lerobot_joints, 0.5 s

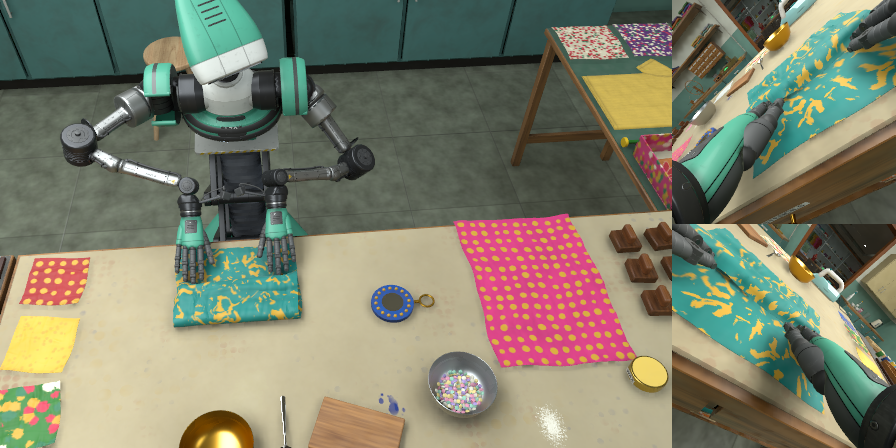R joints 105 47 -106 121 36 -70 89, 540 -101 839, 17 0 -99, 99 0 17, 30, tips 55 104 74, 27 144 97, 4 154 101, -18 145 97, -40 122 85. L joints 49 39 -46 124 17 -87 54, 533 114 845, 18 0 -98, -98 0 -18, 30, tips 55 -104 74, 27 -143 97, 4 -154 101, -17 -144 97, -40 -123 85. Torso joints 175. Base. Camera 1689 161 2270, -66 8 -75, 10 100 1
{"right_j1.pos": 105.4, "right_j2.pos": 46.9, "right_j3.pos": -106.3, "right_j4.pos": 121.3, "right_j5.pos": 36.0, "right_j6.pos": -70.3, "right_j7.pos": 89.3, "right_grip.pos": 31, "right_thumb_x.pos": 55.3, "right_thumb_y.pos": 103.7, "right_thumb_z.pos": 74.3, "right_index_x.pos": 26.7, "right_index_y.pos": 143.6, "right_index_z.pos": 96.6, "right_middle_x.pos": 4.4, "right_middle_y.pos": 153.5, "right_middle_z.pos": 101.4, "right_ring_x.pos": -17.6, "right_ring_y.pos": 145.0, "right_ring_z.pos": 97.3, "right_little_x.pos": -40.1, "right_little_y.pos": 122.5, "right_little_z.pos": 85.3, "left_j1.pos": 48.7, "left_j2.pos": 39.1, "left_j3.pos": -45.8, "left_j4.pos": 123.9, "left_j5.pos": 17.4, "left_j6.pos": -87.2, "left_j7.pos": 54.4, "left_grip.pos": 31, "left_thumb_x.pos": 55.2, "left_thumb_y.pos": -103.7, "left_thumb_z.pos": 73.9, "left_index_x.pos": 27.1, "left_index_y.pos": -143.5, "left_index_z.pos": 96.8, "left_middle_x.pos": 4.2, "left_middle_y.pos": -154.2, "left_middle_z.pos": 101.3, "left_ring_x.pos": -17.3, "left_ring_y.pos": -144.5, "left_ring_z.pos": 97.1, "left_little_x.pos": -40.0, "left_little_y.pos": -122.7, "left_little_z.pos": 85.0, "t1.pos": 175.3, "forward.pos": 0.0, "left.pos": 0.0, "turn_left.pos": 0.0}

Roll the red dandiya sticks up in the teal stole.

{"right_j1.pos": 105.3, "right_j2.pos": 46.6, "right_j3.pos": -106.1, "right_j4.pos": 120.1, "right_j5.pos": 36.2, "right_j6.pos": -69.6, "right_j7.pos": 88.7, "right_grip.pos": 31, "right_thumb_x.pos": 55.0, "right_thumb_y.pos": 103.8, "right_thumb_z.pos": 74.4, "right_index_x.pos": 26.8, "right_index_y.pos": 142.8, "right_index_z.pos": 96.1, "right_middle_x.pos": 4.4, "right_middle_y.pos": 153.5, "right_middle_z.pos": 101.5, "right_ring_x.pos": -17.5, "right_ring_y.pos": 144.6, "right_ring_z.pos": 97.4, "right_little_x.pos": -39.9, "right_little_y.pos": 122.7, "right_little_z.pos": 84.9, "left_j1.pos": 49.4, "left_j2.pos": 38.2, "left_j3.pos": -45.8, "left_j4.pos": 121.3, "left_j5.pos": 17.5, "left_j6.pos": -85.9, "left_j7.pos": 53.5, "left_grip.pos": 31, "left_thumb_x.pos": 55.2, "left_thumb_y.pos": -103.7, "left_thumb_z.pos": 73.9, "left_index_x.pos": 26.4, "left_index_y.pos": -142.9, "left_index_z.pos": 97.4, "left_middle_x.pos": 4.3, "left_middle_y.pos": -153.0, "left_middle_z.pos": 102.0, "left_ring_x.pos": -17.2, "left_ring_y.pos": -144.5, "left_ring_z.pos": 97.1, "left_little_x.pos": -39.8, "left_little_y.pos": -122.8, "left_little_z.pos": 85.2, "t1.pos": 175.2, "forward.pos": -0.1, "left.pos": 0.0, "turn_left.pos": 0.0}
